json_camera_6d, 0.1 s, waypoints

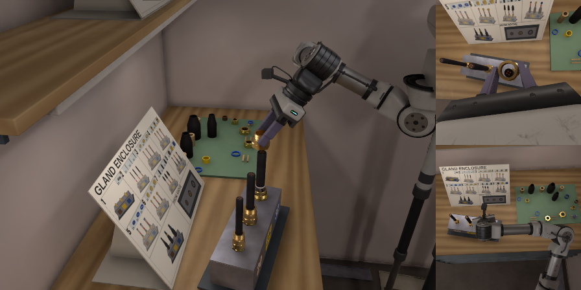R 109 -22 938, -56 73 39, -4 -49 87, 42. Base. Camera 708, -1 -87 -49
{"arm": {"position": [0.109, -0.022, 0.938], "rotation": [-0.828, -0.470, -0.306, -0.042, -0.492, 0.869], "gripper": 0.042}, "base": [0.000, 0.000, 0.000]}

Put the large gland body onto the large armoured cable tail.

{"arm": {"position": [0.112, -0.014, 0.935], "rotation": [-0.827, -0.472, -0.306, -0.043, -0.489, 0.871], "gripper": 0.032}, "base": [0.000, 0.000, 0.001]}
